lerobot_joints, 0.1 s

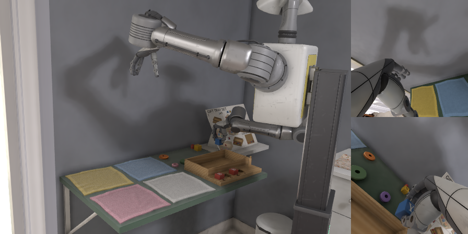R joints -14 32 -8 116 -11 -64 41, 470 -486 132, 10 -26 -96, 92 -33 19, 31, tips 15 26 134, 26 73 136, 7 73 135, -11 47 60. L joints 98 37 -68 83 -112 85 -114, 675 -17 528, 0 0 -100, -100 0 0, 104, tips 9 10 133, 25 -112 135, 6 -113 135, -11 -113 131. Torso joints 887. Base. Camera -195 1266 669, 47 -86 -22, -87 -49 4
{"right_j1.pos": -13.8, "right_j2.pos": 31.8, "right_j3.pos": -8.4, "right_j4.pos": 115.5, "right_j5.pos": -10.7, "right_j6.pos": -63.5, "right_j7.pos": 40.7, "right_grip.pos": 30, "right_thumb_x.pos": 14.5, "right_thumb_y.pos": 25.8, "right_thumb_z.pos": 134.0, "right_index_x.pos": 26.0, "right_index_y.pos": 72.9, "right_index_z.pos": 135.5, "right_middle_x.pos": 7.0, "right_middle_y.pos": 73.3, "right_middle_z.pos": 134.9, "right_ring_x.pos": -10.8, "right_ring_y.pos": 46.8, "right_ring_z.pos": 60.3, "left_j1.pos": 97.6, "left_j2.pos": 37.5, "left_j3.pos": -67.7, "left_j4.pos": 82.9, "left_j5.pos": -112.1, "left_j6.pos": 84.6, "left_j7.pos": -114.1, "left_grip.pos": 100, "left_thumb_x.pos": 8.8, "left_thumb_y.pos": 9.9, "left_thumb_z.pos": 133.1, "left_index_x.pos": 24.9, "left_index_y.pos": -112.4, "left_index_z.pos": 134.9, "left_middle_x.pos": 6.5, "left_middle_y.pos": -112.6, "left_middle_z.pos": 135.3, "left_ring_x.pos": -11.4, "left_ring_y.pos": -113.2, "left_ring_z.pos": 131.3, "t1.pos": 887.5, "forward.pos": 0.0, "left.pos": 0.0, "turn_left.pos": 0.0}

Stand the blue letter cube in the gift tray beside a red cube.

{"right_j1.pos": -18.6, "right_j2.pos": 29.2, "right_j3.pos": -10.0, "right_j4.pos": 121.5, "right_j5.pos": -14.9, "right_j6.pos": -65.6, "right_j7.pos": 41.1, "right_grip.pos": 16, "right_thumb_x.pos": 16.0, "right_thumb_y.pos": 45.9, "right_thumb_z.pos": 128.8, "right_index_x.pos": 24.5, "right_index_y.pos": 62.6, "right_index_z.pos": 132.3, "right_middle_x.pos": 5.9, "right_middle_y.pos": 63.8, "right_middle_z.pos": 131.9, "right_ring_x.pos": -10.7, "right_ring_y.pos": 46.1, "right_ring_z.pos": 60.6, "left_j1.pos": 97.6, "left_j2.pos": 37.5, "left_j3.pos": -67.7, "left_j4.pos": 82.9, "left_j5.pos": -112.2, "left_j6.pos": 84.6, "left_j7.pos": -114.1, "left_grip.pos": 100, "left_thumb_x.pos": 8.8, "left_thumb_y.pos": 9.9, "left_thumb_z.pos": 133.1, "left_index_x.pos": 24.9, "left_index_y.pos": -112.4, "left_index_z.pos": 134.9, "left_middle_x.pos": 6.5, "left_middle_y.pos": -112.6, "left_middle_z.pos": 135.3, "left_ring_x.pos": -11.4, "left_ring_y.pos": -113.2, "left_ring_z.pos": 131.3, "t1.pos": 887.5, "forward.pos": -0.2, "left.pos": 0.0, "turn_left.pos": 0.0}
